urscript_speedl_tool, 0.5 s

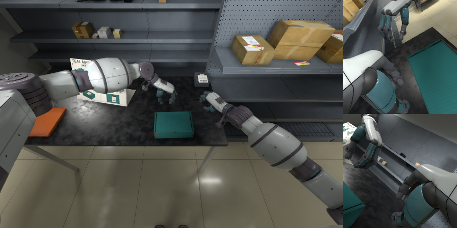R 205 601 556, -23 82 53, -39 -57 72, 33, tips 22 31 153, 30 84 154, 6 85 154. L -31 606 584, -3 100 0, -99 -3 -14, 36, tips 21 -27 154, 30 -84 155, 6 -85 155. Base. Head 0 52. Camera 1476, 0 78 62, 100 0 0

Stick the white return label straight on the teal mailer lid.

speedl(in_tool([-0.157, 0.127, 0.123, -0.30, -0.33, 0.43]), a=5) # right
rq_move(186) # right
set_thumb([-0.001, -0.008, 0.001]) # right
set_index([0.000, 0.005, 0.001]) # right
set_middle([0.000, 0.003, 0.001]) # right
speedl(in_tool([-0.001, 0.000, -0.001, 0.00, 0.00, 0.00]), a=5) # left
rq_move(207) # left
set_thumb([0.001, -0.012, -0.003]) # left
set_index([0.000, 0.009, -0.001]) # left
set_middle([0.000, 0.007, -0.001]) # left
set_base([0.000, 0.000, 0.000])
set_head([0.00, 0.00])
